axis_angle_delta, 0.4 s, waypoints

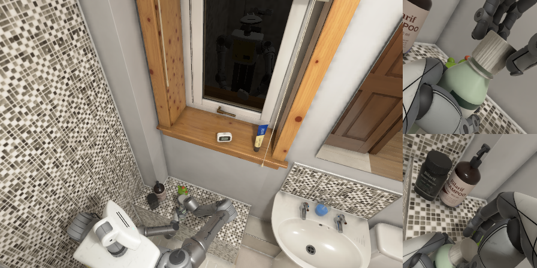R 555 1 657, -1 0 -100, 55 83 0, 40, tips 14 23 134, 24 78 136, 6 79 136, -12 79 132. L 586 -25 551, 74 -58 -34, -62 -79 0, 0, tips 17 -41 129, 25 -59 132, 6 -49 130, -11 -55 127. Camera -71 -390 2241, 63 25 -74, 37 -93 1

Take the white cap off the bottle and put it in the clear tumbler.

right position: 0.0 0.0 0.2; rotation: 0.00 -0.01 -1.00 48.9; gripper: 3.6; thumb: 0.0 0.3 0.0; index: 0.0 -0.3 0.0; middle: 0.0 -0.2 0.0; ring: 0.0 -0.2 0.0
left position: 0.0 0.0 0.0; rotation: -0.20 0.96 -0.19 0.4; thumb: -0.8 -2.1 -0.9; index: -0.2 1.0 -0.4; middle: 0.0 0.1 -0.1; ring: 0.1 0.3 -0.1
